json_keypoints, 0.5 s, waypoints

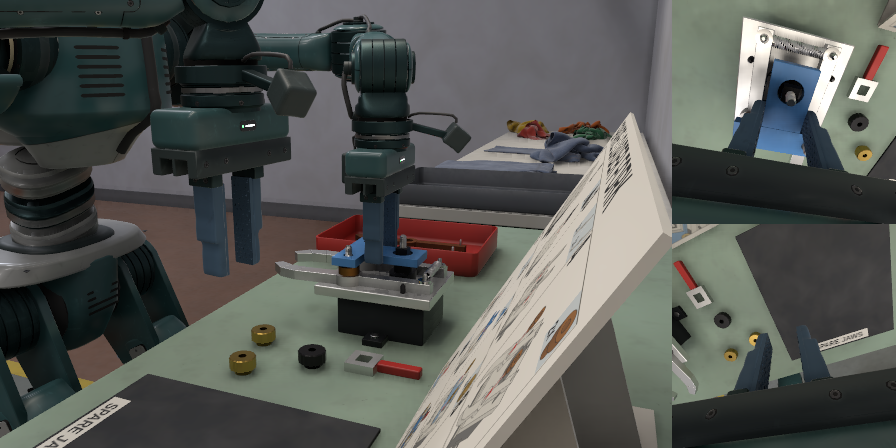R 453 -268 152, 0 0 -100, -15 -99 0, 27. L 493 -14 94, 0 0 -100, -1 -100 0, 39. Base. Camera 727 -672 294, -40 89 -24, 91 40 -2
{"right": {"points": [453.1, -268.1, 271.7, 456.3, -244.1, 151.8, 449.0, -291.0, 151.6]}, "left": {"points": [493.8, -13.9, 213.6, 493.0, -43.8, 93.7, 493.7, 15.5, 93.6]}, "base": [0.0, 0.0, 0.000]}

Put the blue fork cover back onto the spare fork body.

{"right": {"points": [453.0, -268.1, 271.7, 457.3, -237.2, 151.9, 447.8, -297.9, 151.6]}, "left": {"points": [493.8, -14.0, 209.6, 493.0, -49.9, 89.7, 493.8, 21.4, 89.6]}, "base": [-0.1, -0.2, 0.000]}
